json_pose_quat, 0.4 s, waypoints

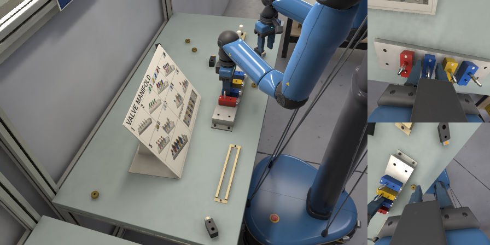R 264 -241 140, 0 0 -100, -69 -72 0, 38. L 373 -27 73, 0 0 -100, 2 -100 0, 38. Base. Camera 147 945 953, 28 -62 -73, -94 -33 -9
{"right": {"position": [0.264, -0.241, 0.140], "rotation": [0.000, -0.928, 0.372, -0.001], "gripper": 0.038}, "left": {"position": [0.373, -0.027, 0.073], "rotation": [0.002, 1.000, 0.011, -0.002], "gripper": 0.038}, "base": [0.000, 0.000, 0.000]}

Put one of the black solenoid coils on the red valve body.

{"left": {"position": [0.370, -0.009, 0.139], "rotation": [0.000, 0.999, 0.044, -0.001], "gripper": 0.043}, "base": [0.000, 0.000, -0.001]}
